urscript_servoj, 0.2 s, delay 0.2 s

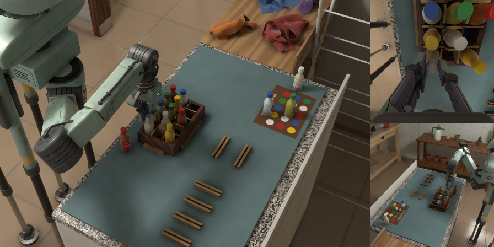R joints 56 108 -59 140 125 -95 0, 467 93 124, 0 0 -100, 100 0 0, 20. Torso joints 614. Base. Camera 1096 -781 1273, -33 58 -74, 87 49 0
servoj([0.9857, 1.8841, -1.0285, 2.4388, 2.1854, -1.6517, -0.0024])
rq_move(212)
set_torso([0.614])
set_base([0.000, 0.000, 0.0000])

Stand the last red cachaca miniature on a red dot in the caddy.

servoj([0.9844, 1.8900, -1.0086, 2.4250, 2.2032, -1.6654, -0.0045])
rq_move(186)
